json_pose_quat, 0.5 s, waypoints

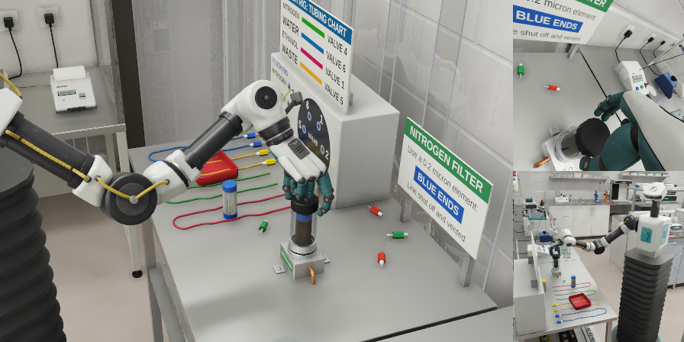R 481 -557 166, 1 1 -100, 10 -99 0, 64, tips 15 7 125, 24 86 126, 6 87 126, -10 40 66, -21 39 59. Base. Camera -371 -1217 865, 63 59 -51, 68 -73 0
{"arm": {"position": [0.481, -0.557, 0.166], "rotation": [0.003, -0.999, -0.050, -0.006], "gripper": 0.064, "thumb": [0.015, 0.007, 0.125], "index": [0.024, 0.086, 0.126], "middle": [0.006, 0.087, 0.126], "ring": [-0.010, 0.040, 0.066], "little": [-0.021, 0.039, 0.059]}, "base": [0.000, 0.000, 0.000]}

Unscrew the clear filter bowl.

{"arm": {"position": [0.482, -0.555, 0.165], "rotation": [0.001, -0.929, 0.369, -0.001], "gripper": 0.065, "index": [0.024, 0.087, 0.126]}}
